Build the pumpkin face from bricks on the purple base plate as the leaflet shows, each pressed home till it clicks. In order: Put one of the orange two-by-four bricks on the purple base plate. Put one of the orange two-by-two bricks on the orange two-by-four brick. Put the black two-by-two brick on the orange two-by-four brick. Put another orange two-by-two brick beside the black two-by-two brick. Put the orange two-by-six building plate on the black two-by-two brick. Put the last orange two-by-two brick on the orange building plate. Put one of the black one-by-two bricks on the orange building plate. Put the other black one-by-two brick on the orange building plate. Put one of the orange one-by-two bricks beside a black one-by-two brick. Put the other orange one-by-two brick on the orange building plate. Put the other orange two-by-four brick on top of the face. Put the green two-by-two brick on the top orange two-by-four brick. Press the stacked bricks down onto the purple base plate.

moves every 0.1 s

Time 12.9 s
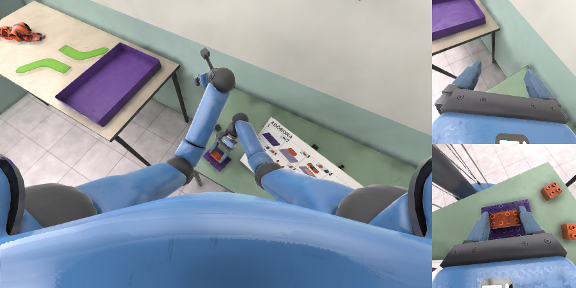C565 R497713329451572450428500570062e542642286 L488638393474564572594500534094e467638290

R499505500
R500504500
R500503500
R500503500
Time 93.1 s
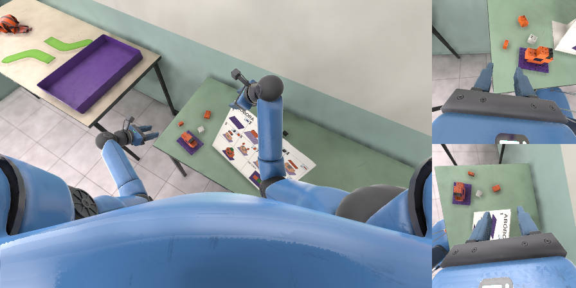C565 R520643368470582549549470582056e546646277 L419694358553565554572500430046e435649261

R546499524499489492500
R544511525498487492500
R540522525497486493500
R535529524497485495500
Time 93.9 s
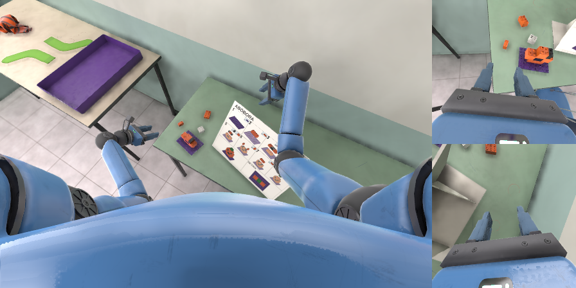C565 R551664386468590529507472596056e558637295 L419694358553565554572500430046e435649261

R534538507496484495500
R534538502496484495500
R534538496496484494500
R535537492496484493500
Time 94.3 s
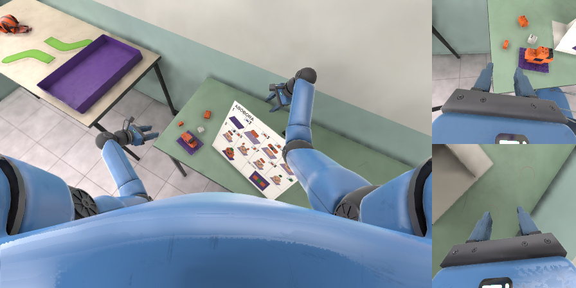C565 R569684387470594513477480595056e565632301 L419694358553565554572500430046e435649261

R536536487496484493500
R537535482496485493500
R537534478496485492500
R536533475496485492500
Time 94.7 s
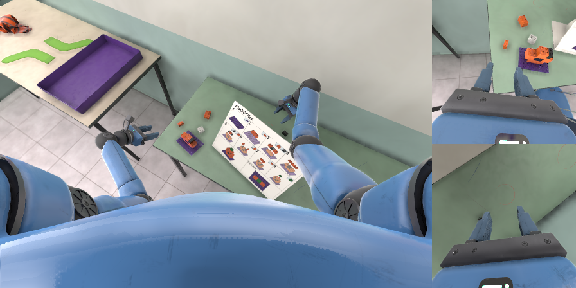C565 R583698380477597501456488589056e570629304 L419694358553565554572500430046e435649261

R534531475496486493500
R531527477496487493500
R523520483497490494500
R514513489499494496500
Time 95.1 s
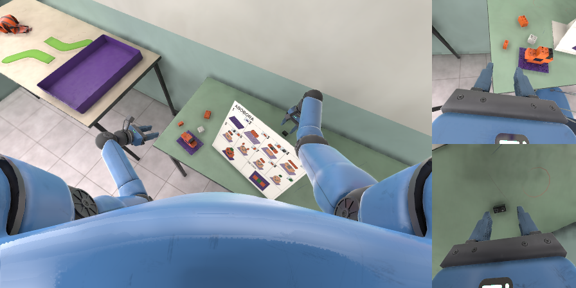C565 R597710369488599492438499579056e574628304 L419694358553565554572500430046e435649261

R507506494
R503501497500499499500
hold
hold
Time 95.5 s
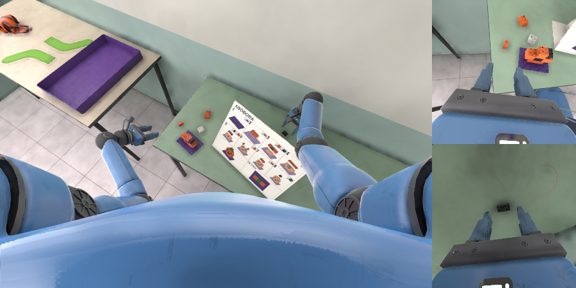C565 R598711368489599492437499578056e574628303 L419694358553565554572500430046e435649261

R497505499
R496510497499501500500
R495516495
R494518495
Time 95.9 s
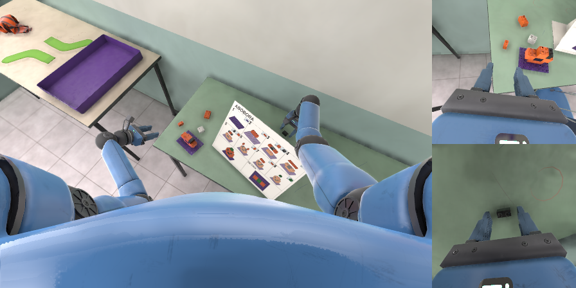C565 R596717367489599491438500578056e574628304 L419694358553565554572500430046e435649261

R495516496
R497511498500500500460
R499506499500500500460
R500501499500500500460
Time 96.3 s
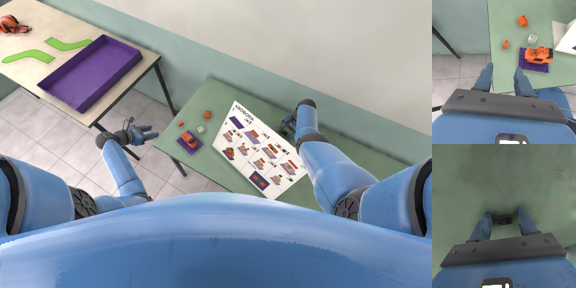C565 R595721366489599491438500578056e574626305 L419694358553565554572500430046e435649261

hold
R500500500500500500460
R500500500500500500464
hold
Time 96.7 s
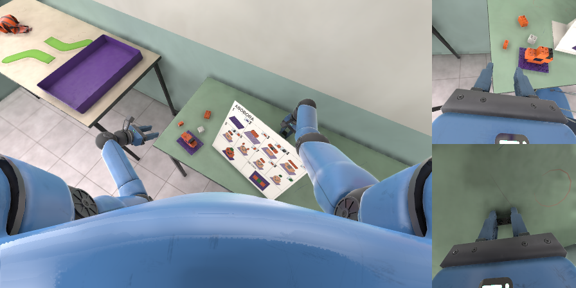C565 R595721366489599491438500578031e574626305 L419694358553565554572500430046e435649261

hold
R500499500
R500494500
R499486500
R497473500500502501500
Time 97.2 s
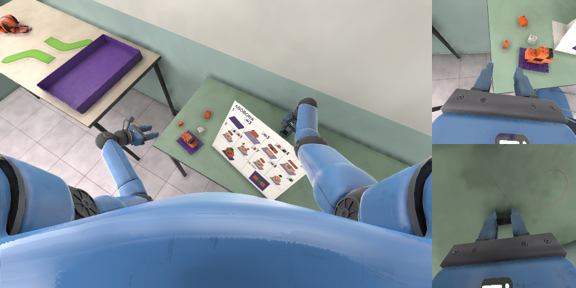C565 R595718366489599491438500578031e573629303 L419694358553565554572500430046e435649261

R494462501499504504500
R486455504498509510500
R479451507498515515500
R475449509498517517500
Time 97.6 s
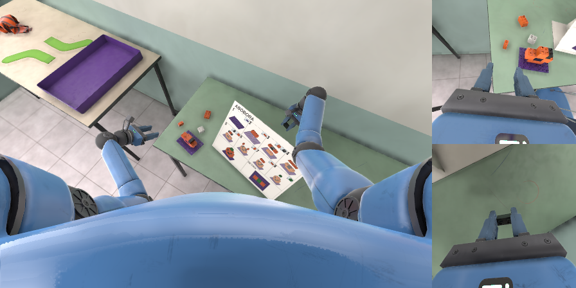C565 R589699368475597492449494586031e573632300 L419694358553565554572500430046e435649261

R474449509499517518500
R475448509501516519500
R475448509502516519500
R472449505503517517500
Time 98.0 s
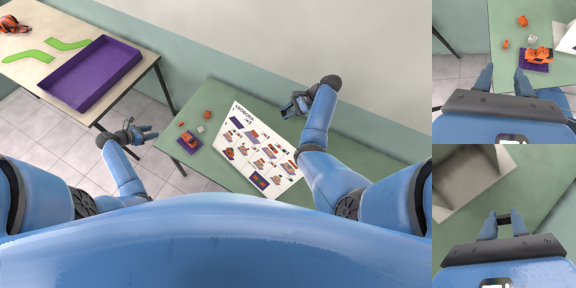C565 R578676372450587503475483595031e574632298 L419694358553565554572500430046e435649261

R469451500505517515500
R466457492506517513500
R464461484506517512500
R463467477506517509500
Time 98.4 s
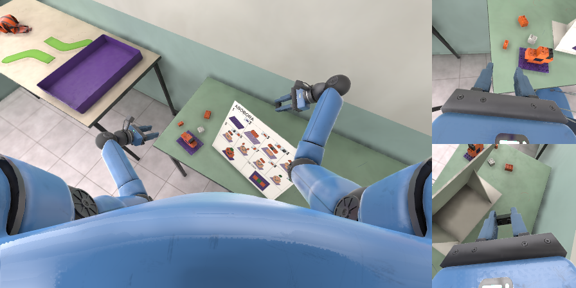C565 R564657369438575524505472596031e568640286 L419694358553565554572500430046e435649261

R463473473505516506500
R462479469504516505500
R463485467503516504500
R462493466501515504500
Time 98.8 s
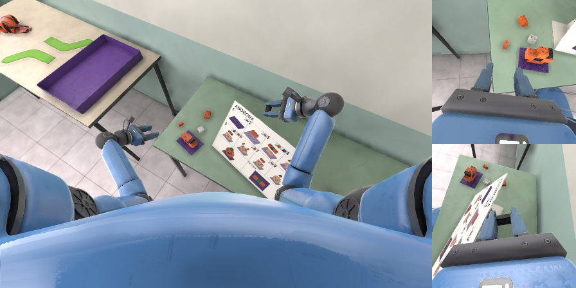C565 R547648356442569544530467590031e557649265 L419694358553565554572500430046e435649261

R462502465499514505500
R463512465496514507500
R466521467494513508500
R469530470492511509500
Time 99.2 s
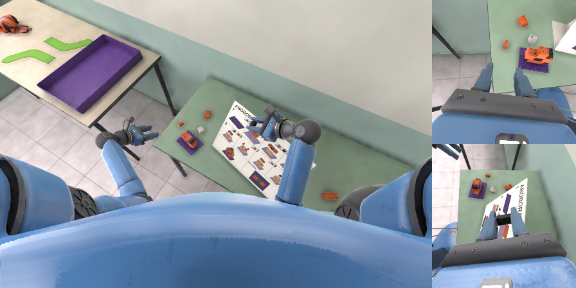C565 R531652341447566553551476582031e550650240 L419694358553565554572500430046e435649261

R472536473491509510500
R475536477491508510500
R479533480492506509500
R485525486494504507500
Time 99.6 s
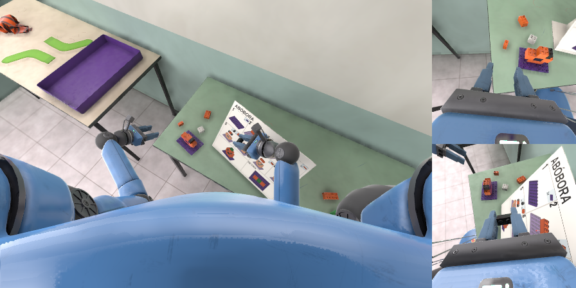C565 R519668330443565551563495577031e550646222 L419694358553565554572500430046e435649261

R491515492496503504500
R496507496
hold
hold
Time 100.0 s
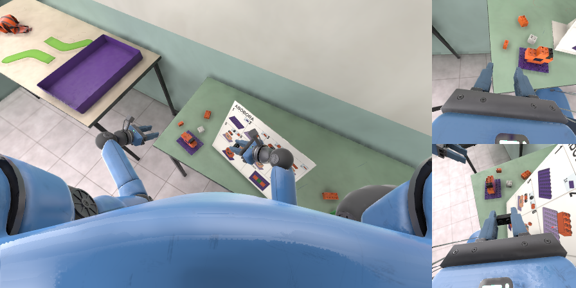C565 R517672328442565550565500576031e551646219 L419694358553565554572500430046e435649261

hold
B500502498
B502509492
B505520484
B508531476
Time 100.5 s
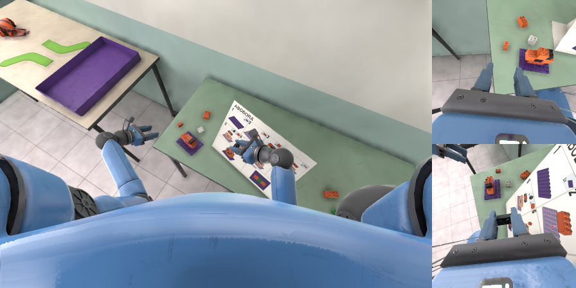C565 R516672328442564550565500576031e549646220 L418694358552565554572500430046e433649262

B510540470
B512547464
B514553458
B515558454
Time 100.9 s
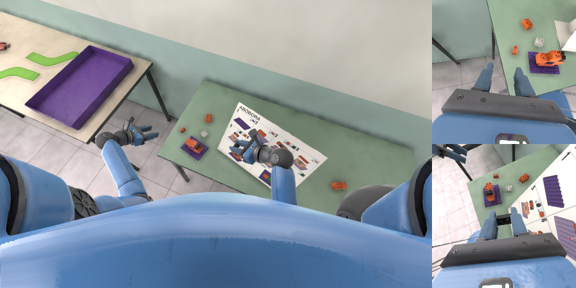C565 R517672328442565550565500576031e551646220 L419694358553565554572500430046e435649262

B516560452
B516560451
B517559452
B516558454
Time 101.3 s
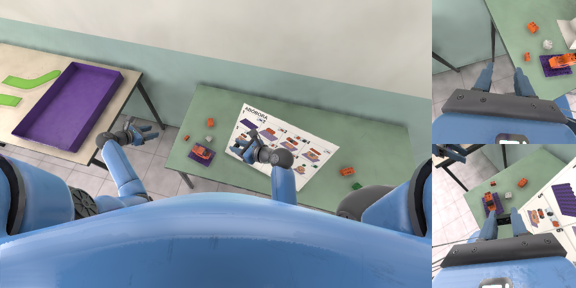C565 R517672328443565550565500576031e551646220 L419694358553565554572500430046e435649262

B514554457
B512547461
B510540467
R503499499500500501500 B508532475
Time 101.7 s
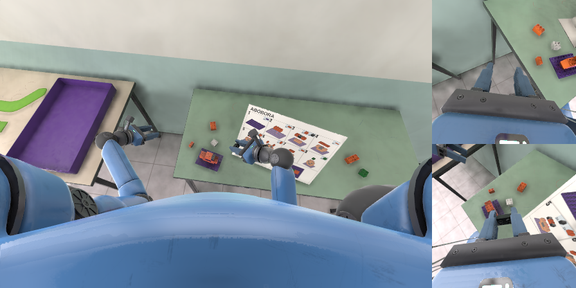C565 R518672328443565550565499576031e552646219 L420694358553565554572500430046e436649261

B505522482
B503512490
hold
hold
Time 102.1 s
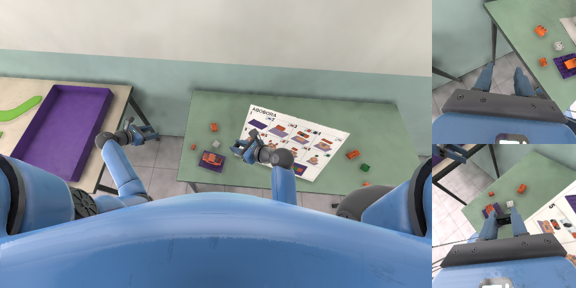C565 R518672328442565550565500576031e552646219 L420694358553565554572500430046e436649261

hold
hold
hold
hold
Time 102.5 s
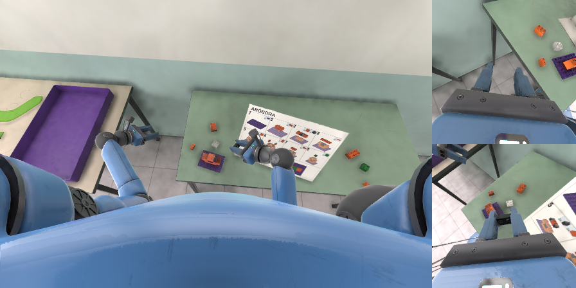C565 R517672328442564550565500576031e551646219 L419694358553565554572500430046e434649261

R496502500499499498500 B500500500
R493505500497498497500
R488510500495496494500
R482514501493494491500
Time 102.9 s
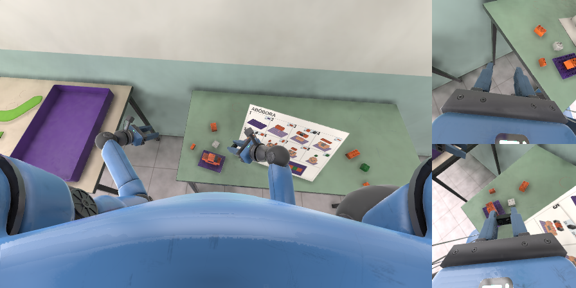C565 R514674328444569545563500578031e553647223 L419694358553565554572500430046e435649261

R476517502492493489500
R473519501491492487500
R473519501491491486500
R474519501491491486500
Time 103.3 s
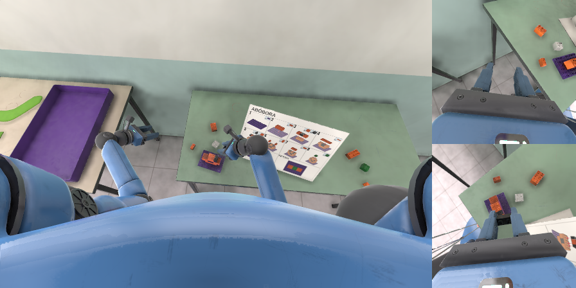C565 R504682328453582531554499584031e555650237 L419694358553565554572500430046e435649261

R475518501492492486500
R475518501493492486500
R475518502493492486500
R475517502493492486500
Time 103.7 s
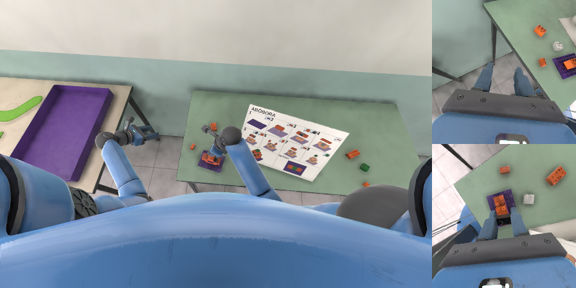C565 R491691329472595514542499591031e548650254 L419694358553565554572500430046e435649261

R478516502494493488500
R483516502496494490500
R490517501498496493500
R495519500499498497500
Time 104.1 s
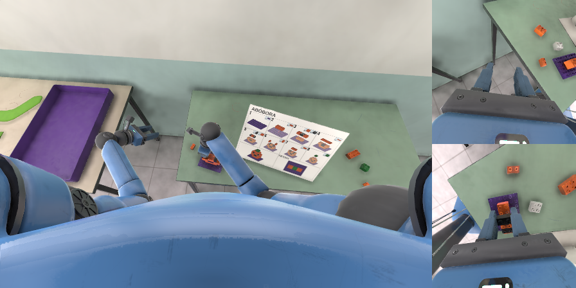C565 R484699330487599505533500594031e540648263 L419694358553565554572500430046e435649261

R498517499
R500513500
R501507500
hold
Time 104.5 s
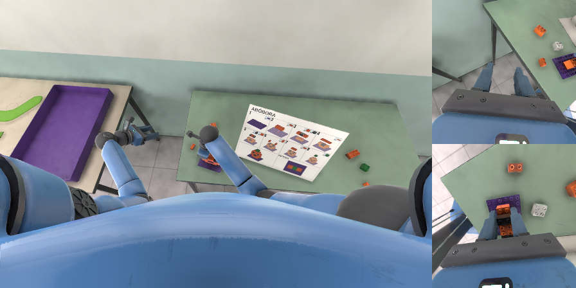C565 R483705330487599505533500594031e539648264 L419694358553565554572500430046e435649261

hold
R501501498
R502502497
R502503498
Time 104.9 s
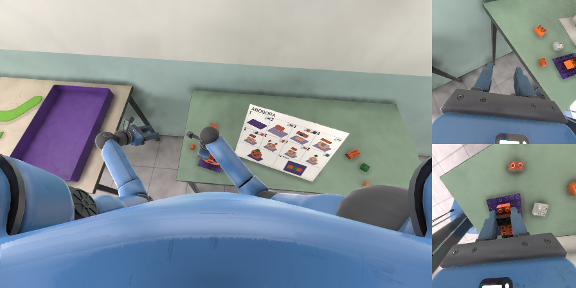C565 R484706329487599505533500594031e540648263 L419694358553565554572500430046e435649261

R501503499
R500503500
R500503500
R500504500
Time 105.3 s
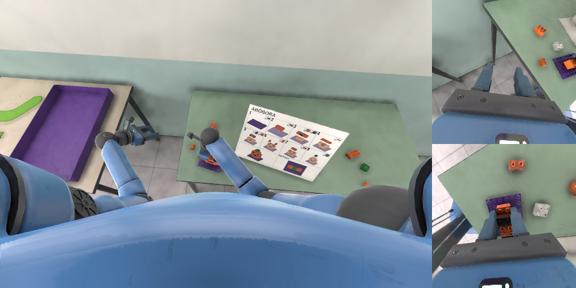C565 R484707329487599505533500594031e540649263 L419694358553565554572500430046e435649261

R500506500
R500510500
R500513500500499500500
hold
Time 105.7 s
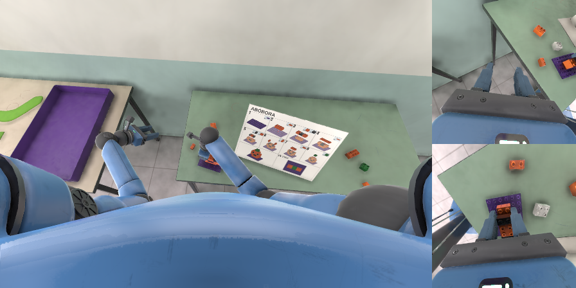C565 R483707331487599504532500595031e539648265 L419694359553565555572500430046e434649262

R500513500500500500500
R500509500
R501505499
R501504499
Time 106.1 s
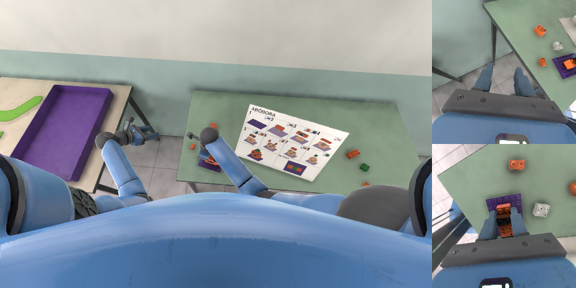C565 R484707330487599504532500595031e540648264 L419694358553565554572500430046e435649261

hold
hold
R500500500
R500496500
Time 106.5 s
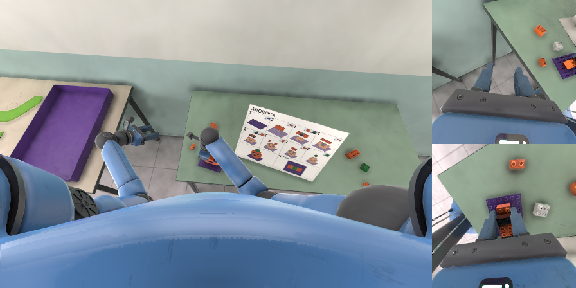C565 R484707329487599504532500595031e540648263 L419694358553565554572500430046e435649261

R500495500
R500498500
hold
R500501500
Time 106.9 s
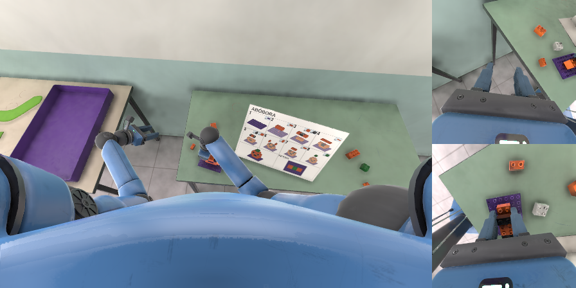C565 R484706329487599504532500595031e540648263 L419694358553565554572500430046e435649261

R500503500
R500503500
R500504500
R500506500
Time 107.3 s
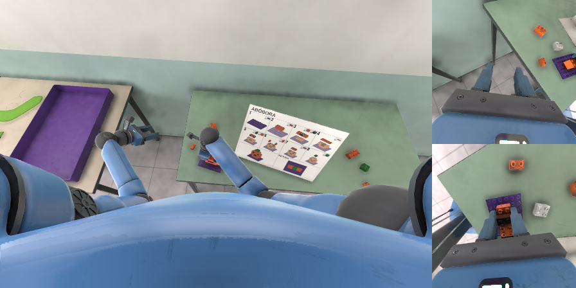C565 R484707330487599504532500595031e540648263 L419694358553565554572500430046e435649261

R500509500
R500513500
hold
hold
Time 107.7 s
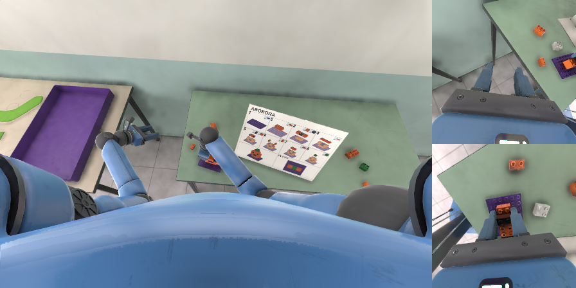C565 R483707331488599504532500595031e539648265 L419694359553565555572500430046e434649262

R501509500
R501505500
R501504500
hold
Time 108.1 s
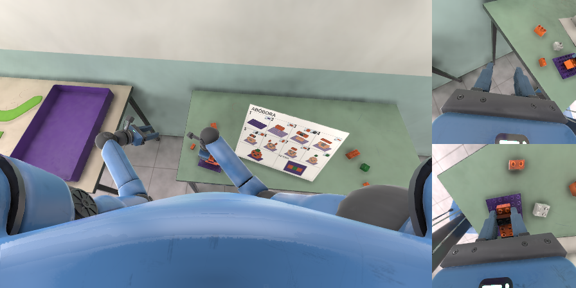C565 R484707330487599504532500595031e540648264 L419694358553565554572500430046e435649261

hold
R500499500
R500496500
R500496500
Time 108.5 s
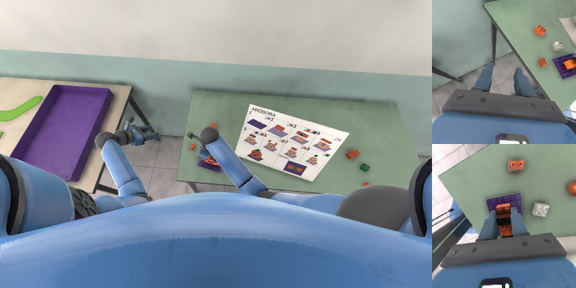C565 R484706329487599505532500595031e540648263 L419694358553565554572500430046e435649261

hold
hold
R500501500
R500503500
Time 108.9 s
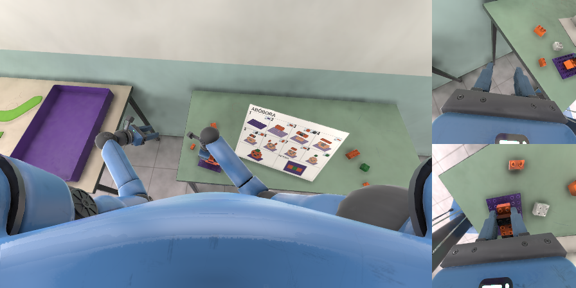C565 R484706329487599504532500595031e540648263 L419694358553565554572500430046e435649261

R500503500
R500504500
R500506500
R500508500
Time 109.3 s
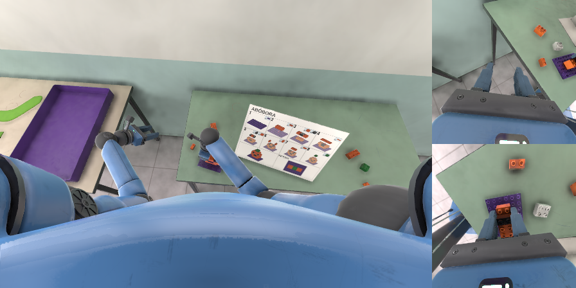C565 R484708330487599504532500595031e540648263 L419694358553565554572500430046e435649261

R500509500
hold
hold
R501505500
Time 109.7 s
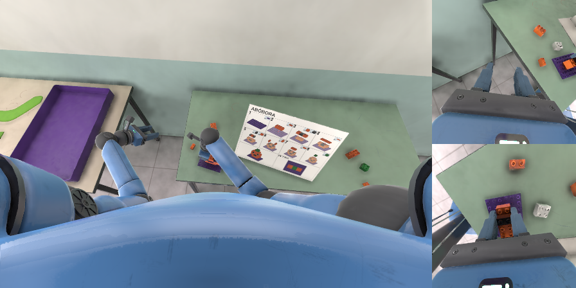C565 R483708330487599505532500595031e539648264 L419694358553565554572500430046e435649262

R501501500
R501500500
hold
hold
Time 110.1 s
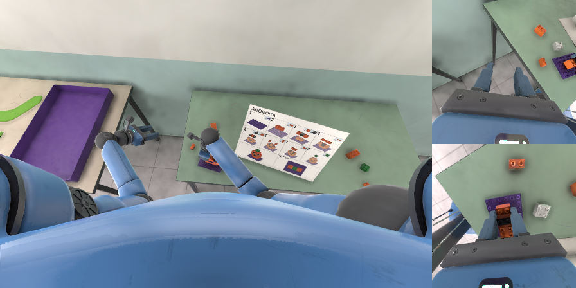C565 R484708329487599505532500595031e540649263 L419694358553565554572500430046e435649261

R500500499500500500516
hold
hold
R500500500
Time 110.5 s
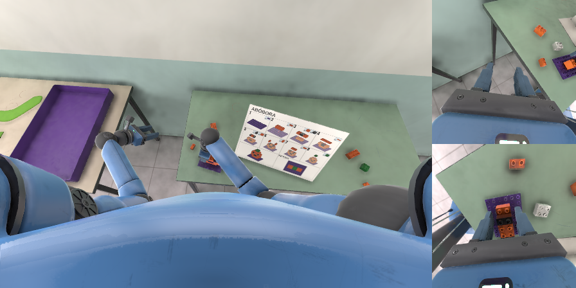C565 R484708329487599504532500595047e540649263 L419694358553565554572500430046e435649261

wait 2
R500499500 L501500500500501500509
R501494500 L504501499500503500500
R502487500 L509502498499506501500
R505479499501501501500 L517505496499513502500
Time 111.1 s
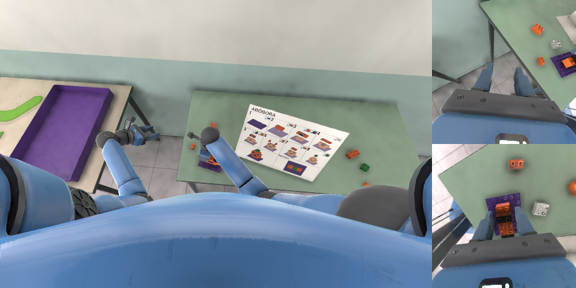C565 R484705329487599505532500595047e540649263 L421695358555566551568500427048e435649262

R510474499501503502500 L525508495499519502500
R519478501501508504500 L531509493498523502500
R527484505503513507500 L534510492498526503500
R536486506505517510500 L536511492498528504500
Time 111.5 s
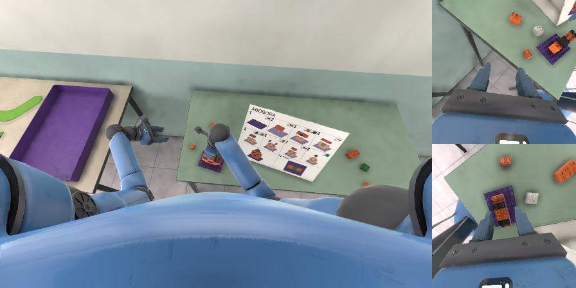C565 R492696330481598510543499590047e545650258 L434699355566569529540500408055e433648268

R543485507506520511500 L536511492499528504500
R545484508508520511500 L534510492500528503500
R546483509509521511500 L533510491500528504500
R546483509510521510500 L533511491500528504500
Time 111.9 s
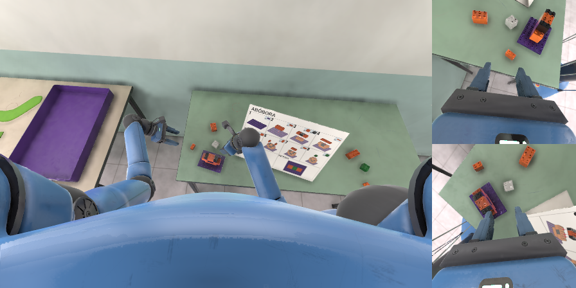C565 R512688334470591528569500573047e553650242 L450704351568573499497501400055e434646277

R546484509511521509500 L532511492500527504500
R547483509511521508500 L528509494500524503500
R548483510511521507500 L523508495501521502500
R548483510512521506500 L516506496501515502500
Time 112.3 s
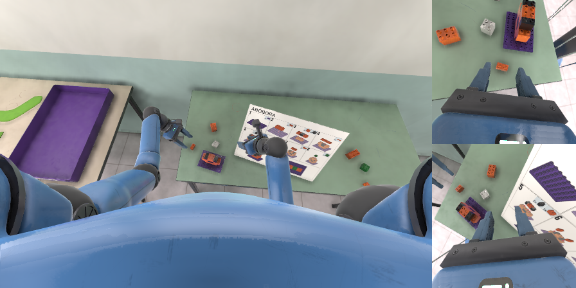C565 R533681337472581552588501547047e551648228 L462708348559577475460500408055e438642286

R548483509513521504500 L510503498501509501500
R545484508512520503500 L504501499
R539486507511517502500
R529490505508512501500
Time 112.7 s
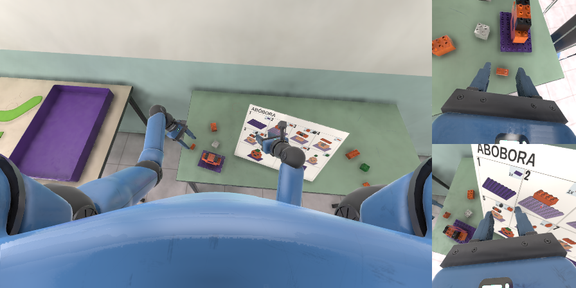C565 R552673341485568572598500520047e546646221 L465709347556577471453501412055e439642288

R518494503505508501500
R508498502
hold
R500500500
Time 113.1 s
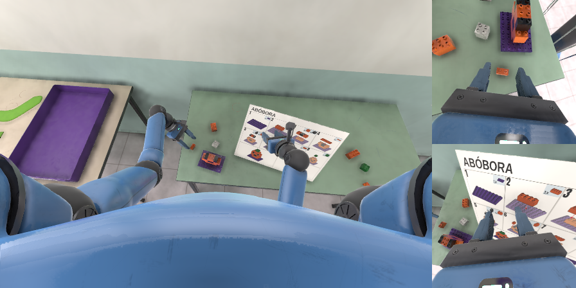C565 R557672342490565576599501513047e544646220 L465709347556577471453501412055e439642288

hold
L501500499
L503504498500500501500
L505509498
L508515497
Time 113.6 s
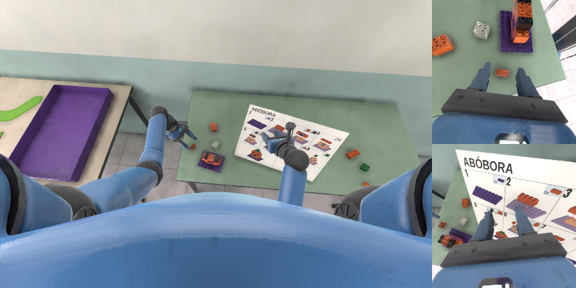C565 R557672342490565576599500513047e544646220 L466711347556578471453500412055e440642288

L509518496499500500500
L506515496
L503511498
L501506499
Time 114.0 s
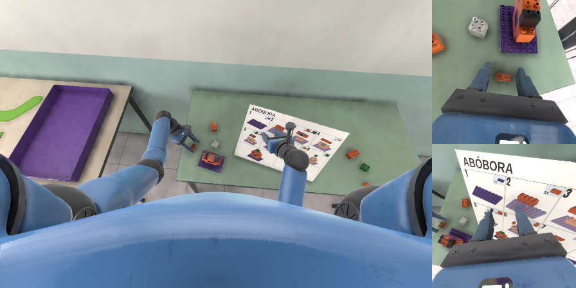C565 R557672342490565576599500513047e544646220 L469718345556577470453499412055e441641290

hold
hold
L500500500500500500460
L500500500500500500460
L500499500500500500460
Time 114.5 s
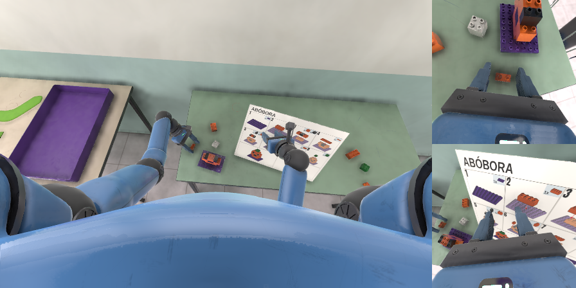C565 R557672342490565576599500513047e544646220 L469718345556577470453499412055e441641290

hold
L500500500500500500460
L500500500500500500464
hold
hold
